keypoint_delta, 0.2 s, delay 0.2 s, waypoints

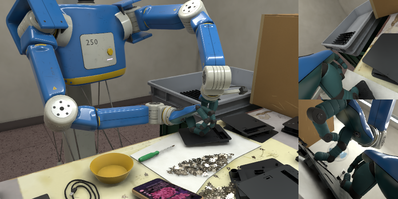R 193 363 737, 62 49 -61, 40 -87 -28, 0, tips 20 39 103, 18 62 108, 6 34 76. L 214 380 861, 8 99 6, 12 5 -99, 33, tips 15 -11 114, 15 -84 116, 6 -34 76. Base. Camera 1155, 0 33 94, 100 0 0

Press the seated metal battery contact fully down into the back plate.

R500501499t501500500i500500500m500501498 L500500499501501498499499506t500502500i500500500m500499498 B500500500
